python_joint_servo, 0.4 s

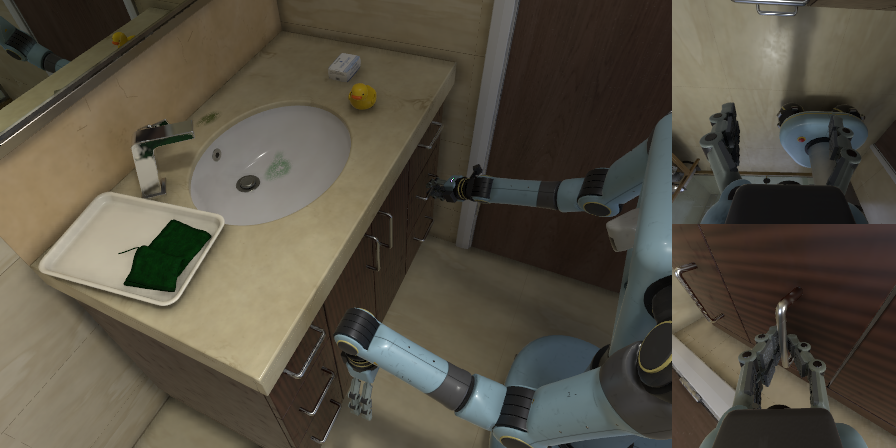R joints 21 18 54 -22 -13 -55, 607 -478 105, 78 -30 -55, 57 -2 82, 7. L joints 27 0 91 0 -115 0, 476 242 222, -12 0 -99, 0 -100 0, 104. Torso joints 236. Camera 281 602 1241, 36 -55 -76, -88 -46 -9
right.servo_j([0.367, 0.307, 0.939, -0.381, -0.225, -0.967])
right.gripper.move(0.007)
left.servo_j([0.470, 0.003, 1.593, 0.005, -2.007, 0.001])
left.gripper.move(0.104)
torso.move(0.236)

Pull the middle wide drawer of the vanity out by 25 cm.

right.servo_j([0.304, 0.317, 1.014, -0.404, -0.233, -0.937])
right.gripper.move(0.000)
left.servo_j([0.466, 0.005, 1.598, 0.009, -2.007, 0.002])
